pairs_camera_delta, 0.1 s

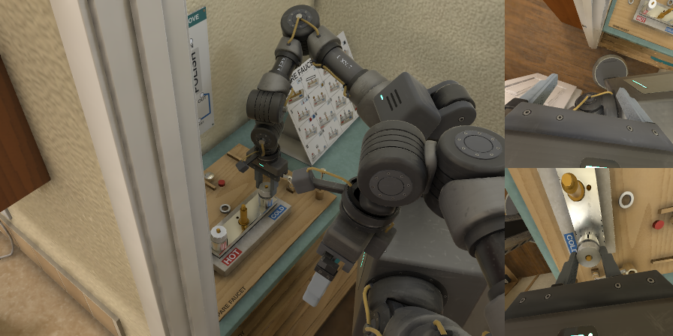R 40 56 1404, 0 72 69, -78 -43 45, 40. L 112 138 687, -20 69 69, 55 -51 66, 110. Base. Camera 1129, 0 -72 -69

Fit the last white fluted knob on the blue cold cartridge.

R: position x=+0 y=+2 z=+2 rotation rx=+0.0 ry=+0.0 rz=+0.1 grip=-9 | L: position x=+0 y=+0 z=+0 | base forward=+0 left=+0 turn_left=+0.0
